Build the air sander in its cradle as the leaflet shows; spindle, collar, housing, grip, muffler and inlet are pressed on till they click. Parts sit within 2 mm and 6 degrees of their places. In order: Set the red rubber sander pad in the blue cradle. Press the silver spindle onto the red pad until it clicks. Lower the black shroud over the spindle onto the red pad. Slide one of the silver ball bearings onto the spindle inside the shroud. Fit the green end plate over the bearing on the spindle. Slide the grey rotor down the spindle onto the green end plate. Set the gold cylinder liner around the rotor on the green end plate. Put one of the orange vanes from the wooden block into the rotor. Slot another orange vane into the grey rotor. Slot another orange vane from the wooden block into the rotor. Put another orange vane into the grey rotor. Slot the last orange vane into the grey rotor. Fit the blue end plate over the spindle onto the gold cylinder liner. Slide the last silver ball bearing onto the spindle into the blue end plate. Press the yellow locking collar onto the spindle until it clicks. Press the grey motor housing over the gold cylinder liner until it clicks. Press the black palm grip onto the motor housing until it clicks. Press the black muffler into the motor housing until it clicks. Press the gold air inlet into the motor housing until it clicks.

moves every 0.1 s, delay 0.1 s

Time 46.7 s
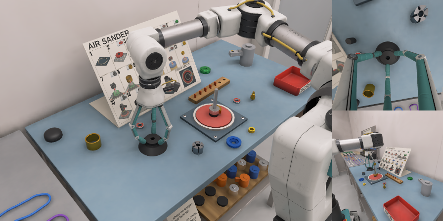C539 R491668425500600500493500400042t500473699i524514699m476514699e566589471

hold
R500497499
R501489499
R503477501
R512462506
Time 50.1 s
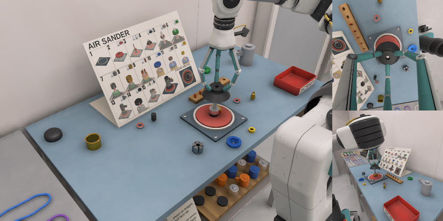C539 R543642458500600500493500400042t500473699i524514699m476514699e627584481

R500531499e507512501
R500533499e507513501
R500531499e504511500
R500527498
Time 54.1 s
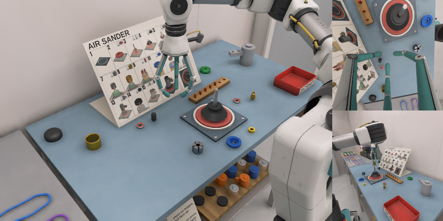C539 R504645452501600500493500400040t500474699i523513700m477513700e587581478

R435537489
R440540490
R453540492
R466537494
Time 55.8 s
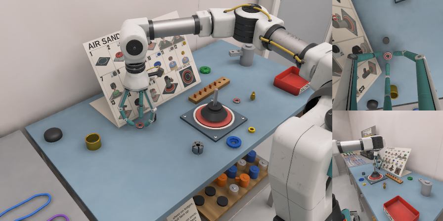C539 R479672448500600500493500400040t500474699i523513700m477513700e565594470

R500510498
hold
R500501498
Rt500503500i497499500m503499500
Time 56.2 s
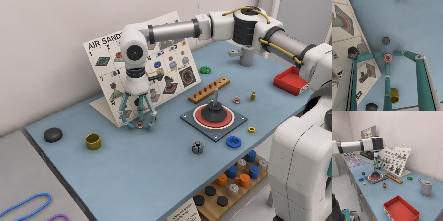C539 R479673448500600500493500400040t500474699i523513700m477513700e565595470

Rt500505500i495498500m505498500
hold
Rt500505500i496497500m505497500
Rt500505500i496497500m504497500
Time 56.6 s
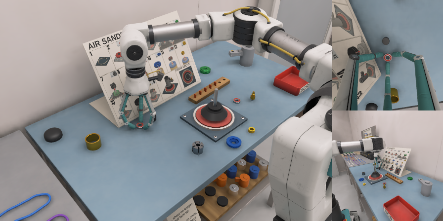C539 R479674448500600500493500400028t500480699i517510699m482510700e565595470

Rt500505500i496497500m504497500
Rt500501500i496497500m504497500
Rt500502499i497498499m503498499
Rt500504499i494497498m506497498
hold
Ri495497498
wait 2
R501490499
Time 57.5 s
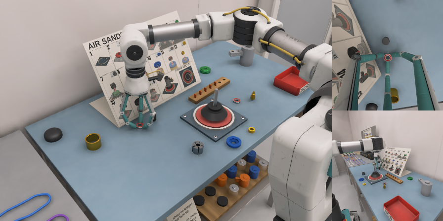C539 R479674448500600500493500400024t500482700i516509699m484509699e565595470

R504478500500499500500
R514462501500497500500
R525451502500496500500
R539447503500494500500
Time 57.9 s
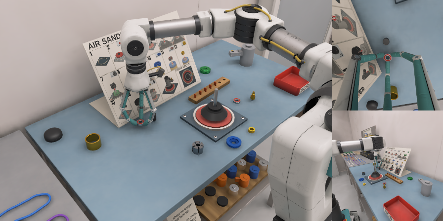C539 R482665449500600500495500400024t500482700i516509699m484509700e568591472

R549448505500493500500
R556452506500491499500
R560456506500490499500e556480515
R563460506500490499500e558484513
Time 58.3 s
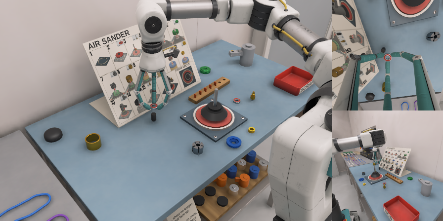C539 R496651451499600500502500400024t500482700i516509699m484509699e584583477

R565464507500490499500e561487511
R567468507500490499500e564492509
R568471507500489499500e564495506
R568476507500489499500e565497503
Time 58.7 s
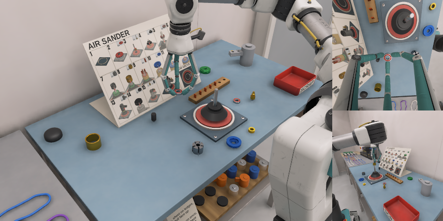C539 R517640454499600500513500401024t500482700i516509699m484509699e604579481

R566480506500489499500
R558489505500491499500
R545496504499493499500
R529504502
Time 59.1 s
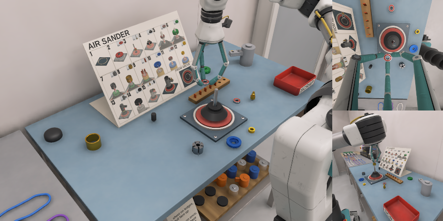C539 R539634457499600500525501403024t500482700i516509699m484509699e622580481

R517508501
R508508499500499499500
R503507499
R500505498
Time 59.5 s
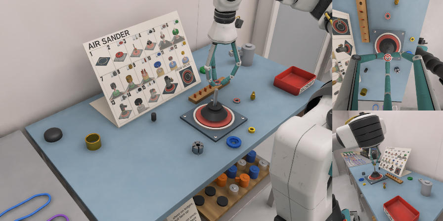C539 R543636458500600500527500404024t500482700i516509699m484509699e627582481

Rt500504498m504497498
hold
R500500499
hold
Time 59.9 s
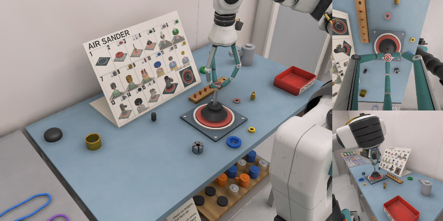C539 R543638457500600500527500404024t500482699i516509699m484509699e626582481

hold
hold
R500503498
R500508498
R500512499
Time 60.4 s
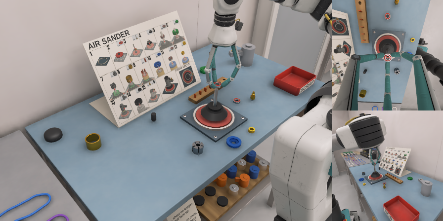C539 R543639458500600500527500404024t500482699i516509699m484509699e627583481

R500514499
R500519499
R500525498
R500530498
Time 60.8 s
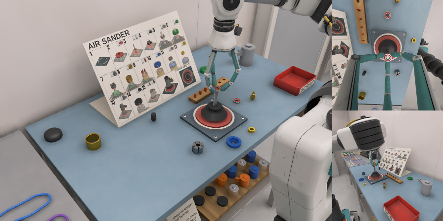C539 R543645458500600500527500404024t500482699i516509699m484509699e627586481

R500532498
R500529498
R500524498
R500517499
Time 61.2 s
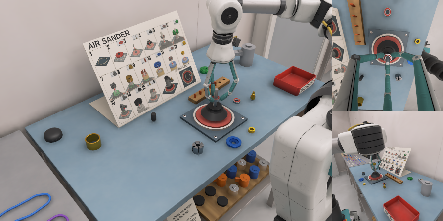C539 R543654458500600500527500404024t500482699i516509699m484509699e628590482

R500511499
Ri496496499m505497499
hold
hold
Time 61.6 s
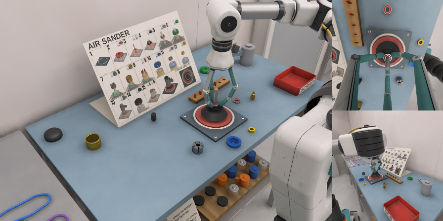C539 R543658458500600500527500404024t500482699i516509699m484509699e628591482

hold
Rt500503500i497497499m504498499
Rt500501500i499499500m501499500
Rt500499500i501500500m499500500
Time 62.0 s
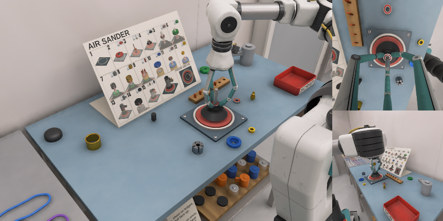C539 R543658458500600500527500404025t500482699i516509700m484509700e628591482

Ri501501500m499501500
Rt500498500i502501500m498501500
Rt500497500i502501500m498501500
Ri503502500m497501500
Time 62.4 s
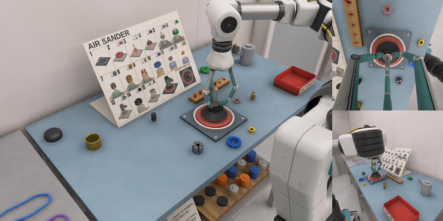C539 R543658458500600500527500404029t500479699i518510700m482510700e628591482

Rm498501500
Rt500499500m499501500
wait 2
R499488498e502493499
R499477498
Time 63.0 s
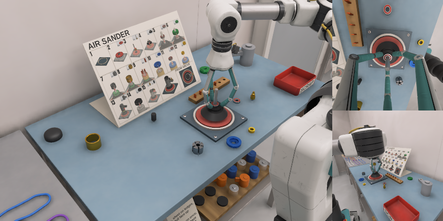C539 R543656458500600500527500404033t500477699i520512700m480511700e628591482

R499463498
R500455498
R500454499
R500457503500499500500t500497501i502501500m498502500
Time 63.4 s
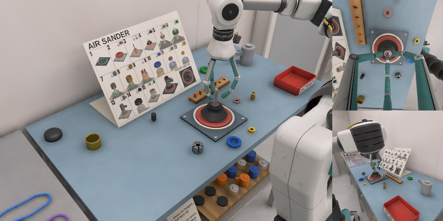C539 R543645458500600500527500404033t500477699i520512700m480511700e627585481

R500467516500497500500t500491501i507504500m493504500
R501477532500494499500t500487501i511506500m489507500
R501488550500491499500t500490500
R502497563500488500500
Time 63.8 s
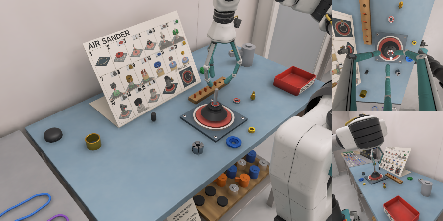C539 R543636469500600499534499406058t500464700i531517700m469518700e628583481

R502504570501487500500e510505499
R502509574501486500500
R502513574501486500500
R502516574501486500500
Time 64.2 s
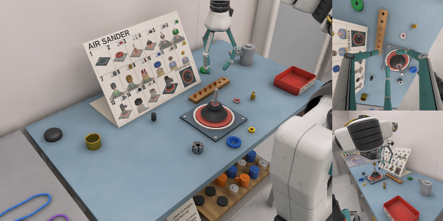C539 R543639489500600499546499411060t500464700i532518700m469518700e629585481

R502519574501486500500
R502521573502486500500
R502524572502486500500
R502528570502487501500
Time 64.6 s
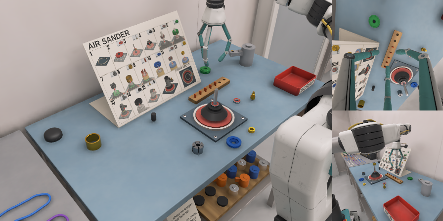C539 R543647516501600499561499420060t500464700i532518700m469518700e625588482

R501532567502487501500
R501535563502488501500
R501535551502490500500
R501533537502493500500
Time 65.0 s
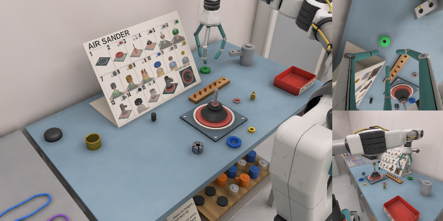C539 R543656534500600499569499428060t500464700i532518700m469518700e616592483

R500527521
R500521510
R500514503501499500500
R500509500
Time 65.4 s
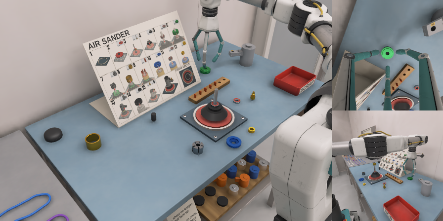C539 R543665540500600500572500430060t500464700i532518700m469518700e613595483

R499505499
R499503498
hold
R500500498
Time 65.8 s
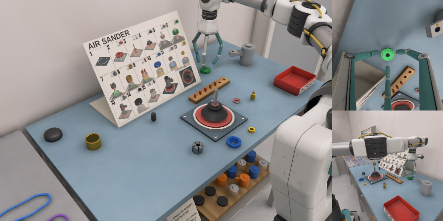C539 R543666540500600500572500431060t500464700i532518700m469518700e613596483

hold
hold
R500503499
R500509498
R500513498
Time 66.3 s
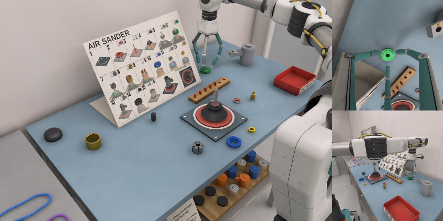C539 R543668540500600500572500431060t500464700i532518700m469518700e613597483

R500515498t500504500i497499500m503498500
R500513499t500506500i495498500m505497500
R500510499
Rt500506500i495497500m505497500
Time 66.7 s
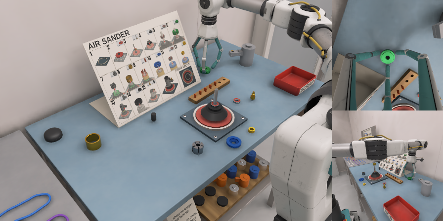C539 R543672540500600500572500431050t500469700i528516700m473516700e613599483

R500502498t500506500i495497500m505497500
Rt500506500i495497500m505497500
Rt500502499i498499499m502499499
Rt500506498i493496498m507496498
Ri492495497m508495497
hold
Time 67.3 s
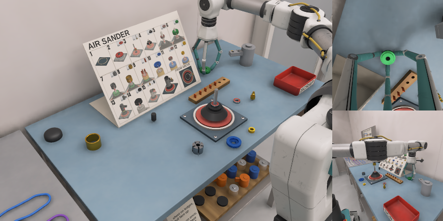C539 R543673540500600500572500431043t500473699i524514699m476514699e613599483

Rt500506499
R500497498
R500488497
R500477493
R499462481
R499452468e518480498
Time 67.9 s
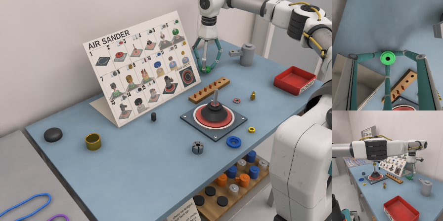C539 R543670539500600500572500431042t500473700i524514699m476514699e614597483

R499449453e525479497
R499452443
R499457436
R499460433
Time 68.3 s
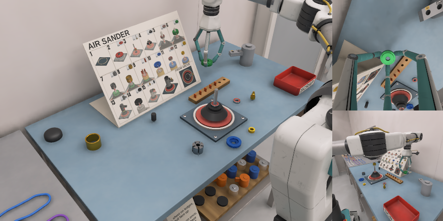C539 R543655525500600501572501431042t500473700i524514699m476514699e623590483

R499464430
R499467428
R499471427
R498473426
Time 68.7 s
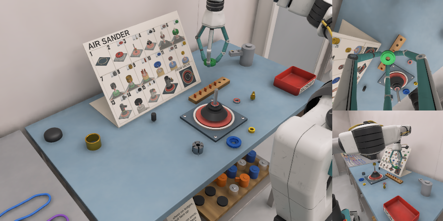C539 R543644504500600501572501431042t500473700i524514699m476514699e628587481

R499476425e504491498
R498478425e502489498
R499481425
R499485427
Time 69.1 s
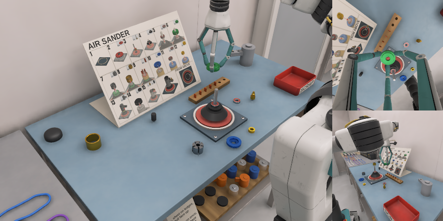C539 R543636478500600501572501431042t500473700i524514699m476514699e629583481

R499492436
R499498449
R500504465
R500508479
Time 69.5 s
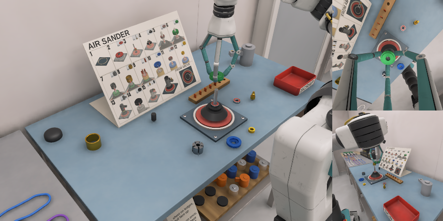C539 R543634461500600501572500431042t500473700i524514699m476514699e626582481

R500509489
R500508495
hold
R500503498
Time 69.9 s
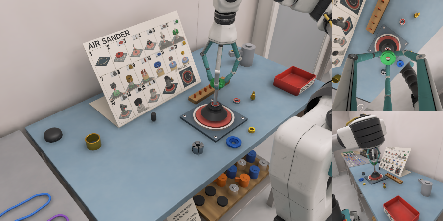C539 R543637458500600500572500431042t500473700i524514699m476514699e626583481

hold
Rt500506498i492497498
hold
hold
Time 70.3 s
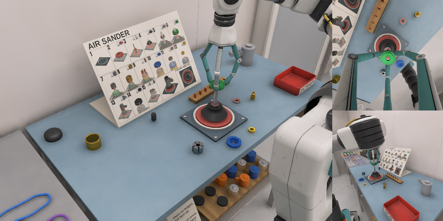C539 R543638458500600500572500431042t500474699i524515699m476514699e626583481

R499504499
R499509499
R499512499
R500513499
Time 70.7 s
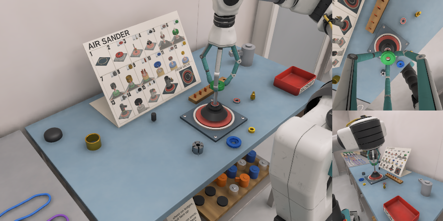C539 R543640458500600500572500431042t500474699i524515699m475514699e626584481

R500517498
R500523498
R500529498
R500532498t500505499i493495498m508497498
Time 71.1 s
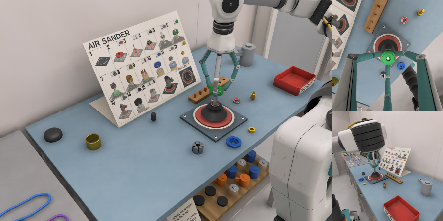C539 R543646458500600500572500431042t500474699i524515699m475514699e627587482

R500529498e505510500
R500524498
R500517498
R500511499
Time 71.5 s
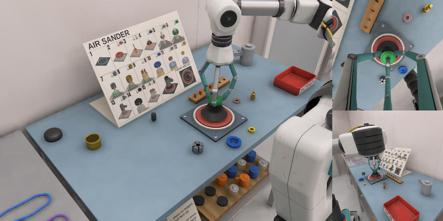C539 R543655458500600500572500431042t500474699i525514699m476515699e627590482

R500506499
hold
hold
hold
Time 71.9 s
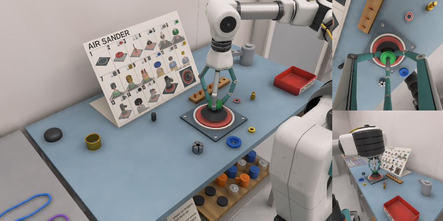C539 R543658458500600500572500431042t500474699i525514699m476515699e628591482

hold
Rt500503499i496498499m504498499
Rt500501500i500500501m500500501
Rt500499500i501500500m499501500
Rt500498500i501501500m499501500
Rt500497500i502501499m498501499
Rt500497500i502501500m498501500
Rt500496500i502501500m497501500
hold
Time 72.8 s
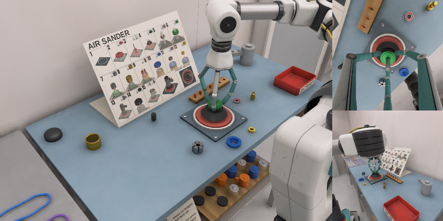C539 R543658458500600500572500431050t500469699i528516700m473517699e628591482

Rt500498500i501501500
hold
Rt500499500
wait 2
R500488498
R500477498
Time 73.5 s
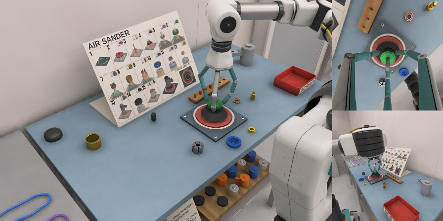C539 R543656458500600500572500431054t500467699i529517700m472517699e628591482

R499463498
R499455498t500502500i498499500m502498500
R499453497t500503500i495497499m505497499
R498456493t500514497i481489495m518489495
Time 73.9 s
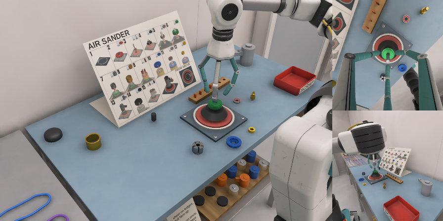C539 R543645458500600500572500431050t500468699i527516699m473515699e627586482

R493467482500498500500t500501500i499499500m501499500
R486479469500496500500t500499501e478485500
R479496453500494500500t500494502
R475509442500493500500
